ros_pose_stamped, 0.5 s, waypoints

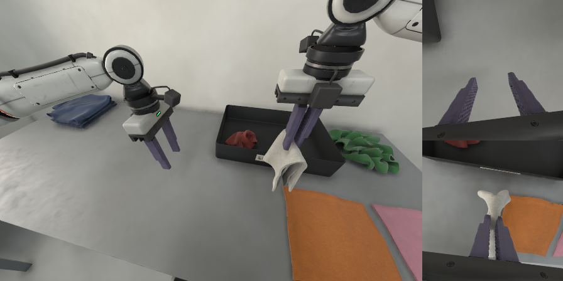R 418 -164 233, -1 -5 -100, -12 -99 6, 10. L 424 160 143, -2 -15 -99, -99 12 0, 60. Base. Head 6 43. Camera 152 8 476, 73 7 -68, 10 -100 0
right_pose: {position: {x: 0.4181, y: -0.1638, z: 0.2326}, orientation: {x: 0.998, y: -0.059, z: -0.005, w: 0.027}}
right_gripper: {position: 0.0096}
left_pose: {position: {x: 0.4243, y: 0.1602, z: 0.1428}, orientation: {x: 0.661, y: -0.746, z: 0.051, w: 0.057}}
left_gripper: {position: 0.0599}
base: {forward: 0.0000, left: 0.0000, turn_left: 0.000}
head: {pan: 0.099, tilt: 0.750}

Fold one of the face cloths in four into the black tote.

right_pose: {position: {x: 0.4815, y: -0.2428, z: 0.2355}, orientation: {x: 0.997, y: -0.059, z: -0.002, w: 0.058}}
right_gripper: {position: 0.0054}
left_pose: {position: {x: 0.4245, y: 0.1601, z: 0.1427}, orientation: {x: 0.661, y: -0.746, z: 0.051, w: 0.057}}
head: {pan: 0.101, tilt: 0.749}
